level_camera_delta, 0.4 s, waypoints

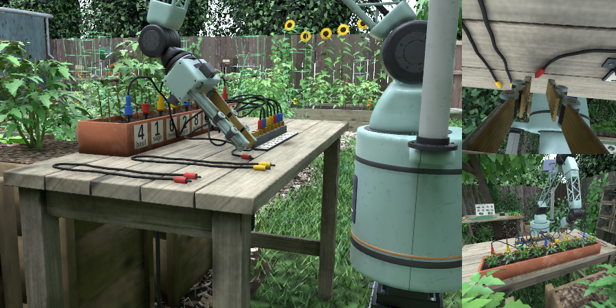R 30 178 1174, 64 70 -31, 44 0 90, 32. Camera 228, 0 18 98, 100 -1 0

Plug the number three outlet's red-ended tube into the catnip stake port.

R501523503500539501495
